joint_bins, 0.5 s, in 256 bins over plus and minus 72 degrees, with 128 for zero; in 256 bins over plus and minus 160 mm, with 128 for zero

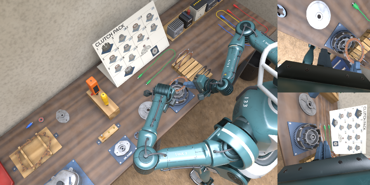R joints 82 13 -103 128 21 -92 14, 395 47 149, 76 26 -59, 58 12 80, 3. L joints 99 59 -104 120 98 -73 78, 382 192 145, -2 -20 -98, 32 -93 18, 0. Torso joints 407. Base. Camera 82 597 1328, 34 -27 -90, -68 -74 -4

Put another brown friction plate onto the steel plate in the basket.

117 122 96 122 73 122 142 0 128 128 128 128 128 128 128 1 128 128 128 128
